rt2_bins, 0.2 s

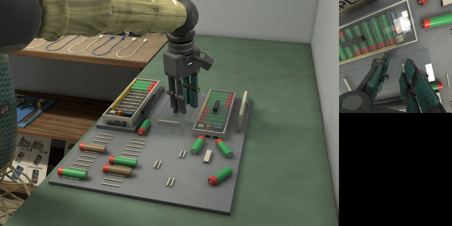R 676 101 80, 5 10 -99, -57 -82 -11, 29. Camera 879 -876 541, -22 87 -44, 97 25 1

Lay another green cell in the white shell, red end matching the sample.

0 162 99 128 119 135 89 190
